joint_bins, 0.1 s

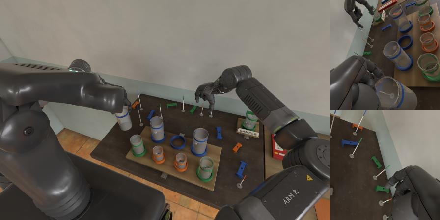R joints 96 40 -78 88 96 -64 -7, 560 -115 165, 1 3 -100, 58 81 3, 45, tips 15 6 124, 15 87 125, 7 44 74, -10 40 66, -22 38 59. L joints 79 66 -52 122 101 -77 -5, 390 205 180, 0 0 -100, -50 87 0, 34, tips 15 -12 124, 15 -79 125, 7 -44 65, -9 -41 57, -21 -40 52. Torso joints 253. Base. Camera -5 -198 652, 66 32 -68, 39 -92 -6

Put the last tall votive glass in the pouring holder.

126 118 128 109 127 130 121 119 128 128 128 128 128 128 128 128 128 128 128 128 128 128 128 137 114 128 124 126 121 140 52 128 128 128 128 128 128 128 127 127 127 127 128 128 128 128 128 128 128 128
